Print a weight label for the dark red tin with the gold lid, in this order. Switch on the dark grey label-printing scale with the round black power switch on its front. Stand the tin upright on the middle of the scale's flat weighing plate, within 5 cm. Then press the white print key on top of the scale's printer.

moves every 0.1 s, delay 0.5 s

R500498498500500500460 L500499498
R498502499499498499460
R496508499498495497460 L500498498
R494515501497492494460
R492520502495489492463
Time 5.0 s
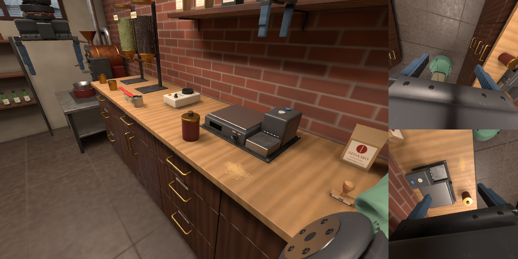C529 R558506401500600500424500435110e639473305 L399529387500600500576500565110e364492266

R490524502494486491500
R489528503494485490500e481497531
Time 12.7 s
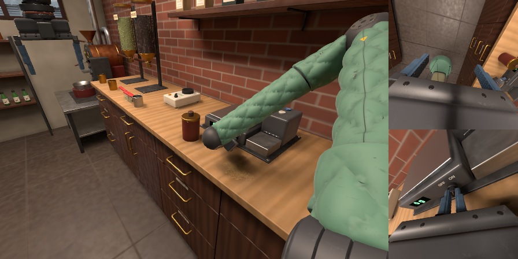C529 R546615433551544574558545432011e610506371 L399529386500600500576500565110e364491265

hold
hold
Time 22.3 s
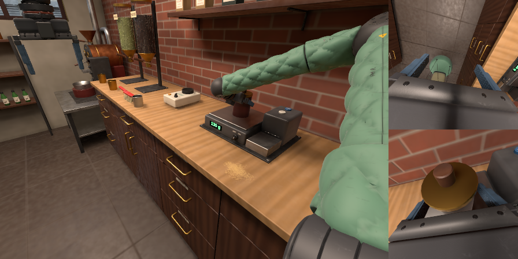C529 R564585477566550556565500424110e615505368 L399529386500600500576500565110e364491264

R521489475497496502460e523499481
R532495478497496503460e520486473
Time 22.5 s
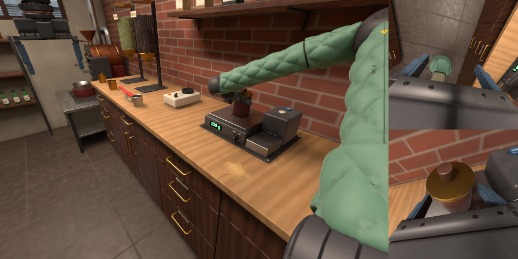C529 R559582473566550556565500424110e613502367 L399529386500600500576500565110e364491264

R535496478496496503460e510468466
R536495476495495503460e503457461 L499499498
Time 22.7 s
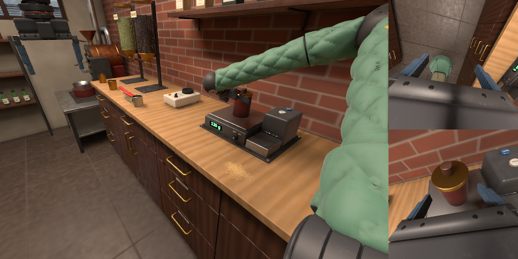C529 R554576466565550557565500424110e614500365 L399529386500600500576500565110e364491264

R538495476495494504477e504460458
R541495477495494504500e515476459
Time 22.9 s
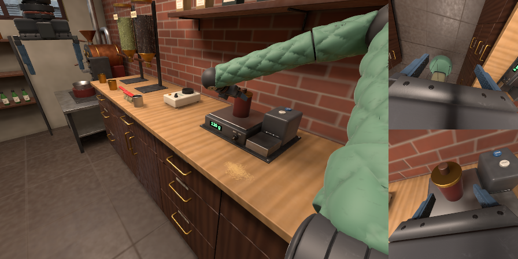C529 R553572460563552557567500426081e618499362 L399529386500600500576500565110e365491265

R545499482494493505500e526495461
R549502487493492506500
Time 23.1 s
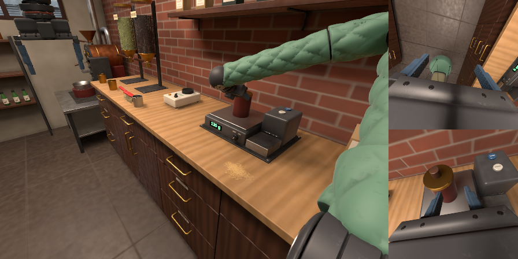C529 R559572456560555558570500428042e624497355 L399529386500600500576500565110e364491264

R550504494492491507500 L501499499
R548506500491490507500
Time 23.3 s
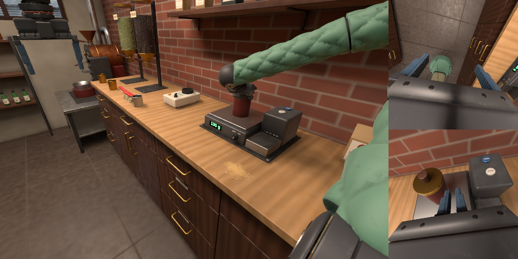C529 R566571452557558558572499431002e625487345 L399529386500600500576500565110e364491264

R539511503493490506500
R527517503495493504500 L498499498
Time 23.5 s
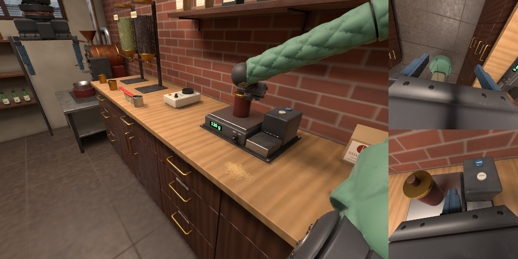C529 R575571447552561559575499434000e629480335 L399529386500600500576500565110e364492265

R513520501497497502500
R505517500
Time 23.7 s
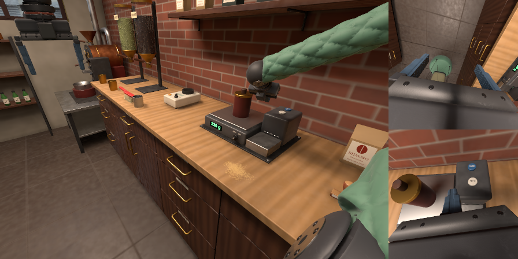C529 R586571445546567559579499439000e636480325 L399529387500600500576500565110e364492266

R501515498
R500512497
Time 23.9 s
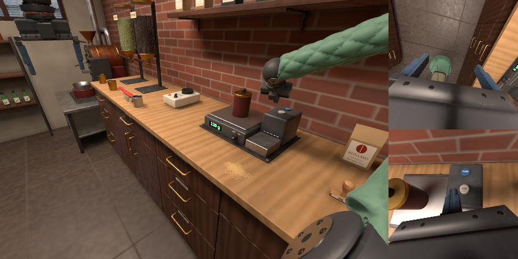C529 R595573445538573557584499445000e640481318 L399529387500600500576500565110e364492265

R500508498
hold
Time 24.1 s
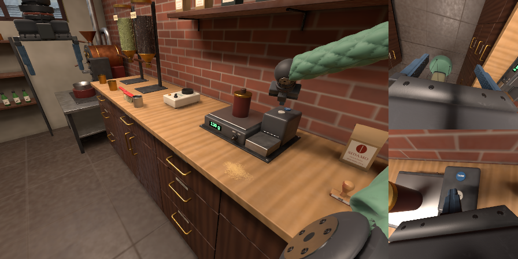C529 R601577446532576556587500450000e644484315 L398529387500600500576500565110e363492265

R500501498
hold
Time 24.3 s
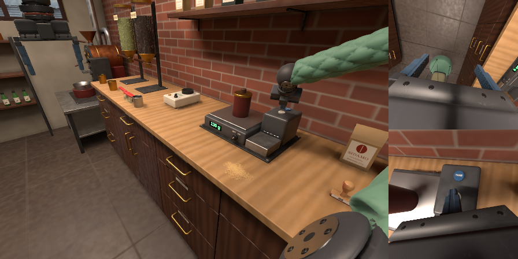C529 R603581447531577556587500451000e644485316 L398529387500600500576500565110e364492265

hold
R500497498
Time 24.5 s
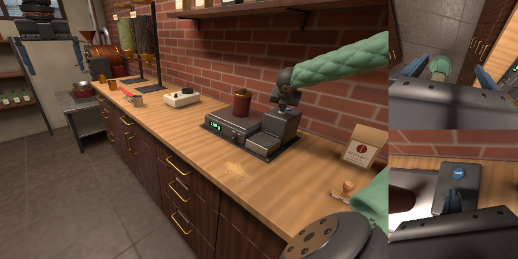C529 R603584446531577556587500451000e645486317 L399529387500600500576500565110e364492265

R500489498499500500540
R498477496500500500540
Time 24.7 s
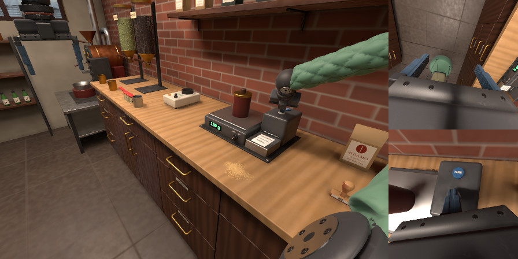C529 R603585447532576556587500451000e645487317 L398529387500600500576500565110e364492265

R496466493500500500540
R492460485500500500540
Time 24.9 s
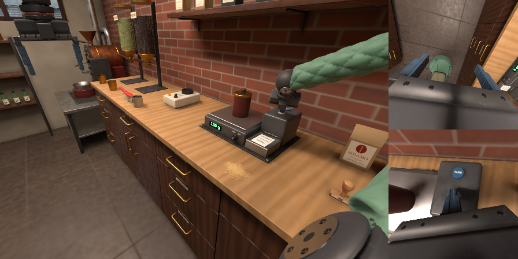C529 R603585447532576556587500451000e645486318 L398529387500600500576500565110e364492266

R489460478500500500540
R487464475500500500540
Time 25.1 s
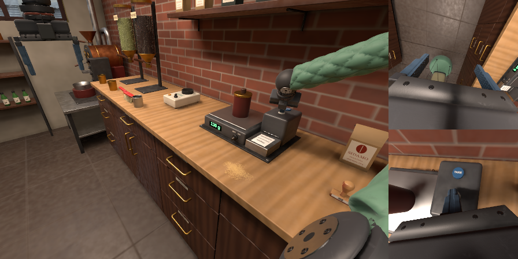C529 R603585447532576556587500451000e645486317 L398529387500600500576500565110e364492266

R486468476500500500529e510506488
R489474480e515515493
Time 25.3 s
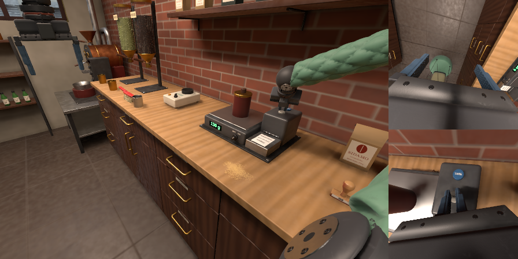C529 R603581446532577556587500451023e644485315 L398529387500600500576500565110e364492265

R492481485
R497488491 L501498499
